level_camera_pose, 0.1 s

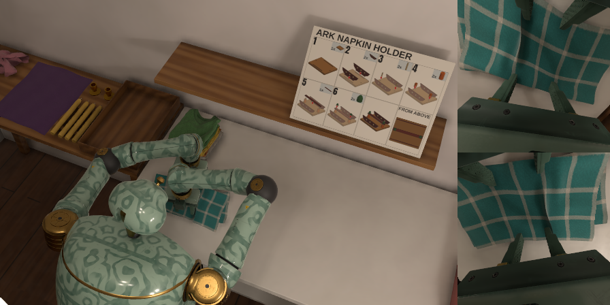R -145 1621 1037, 2 100 7, 97 0 -22, 44. L -126 1622 1145, -1 100 -6, -97 1 23, 66. Base. Camera 1648, 0 78 62, 100 -1 0
R464905509502600507597500478044 L469906536499600494403501523066 B500500500

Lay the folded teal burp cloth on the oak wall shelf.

R464907509502600507597500477055 L468907536500600494403501523066
